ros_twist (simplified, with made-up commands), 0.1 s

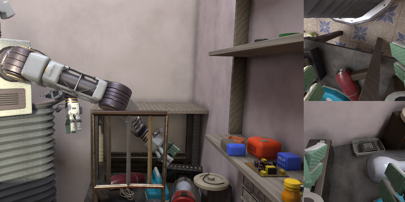R 674 -459 578, 40 -71 -58, -91 -36 -18, 94. L 361 -56 680, -11 -29 -95, 28 91 -31, 112. Camera -339 -1264 1016, 72 68 -12, 69 -73 2

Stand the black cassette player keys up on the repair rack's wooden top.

right_twist: {linear: {x: 0.087, y: 0.147, z: -0.053}, angular: {x: -0.15, y: 0.34, z: 0.42}}
right_gripper: {position: 0.094}
left_twist: {linear: {x: 0.000, y: 0.000, z: 0.000}, angular: {x: 0.00, y: 0.00, z: 0.00}}
left_gripper: {position: 0.112}
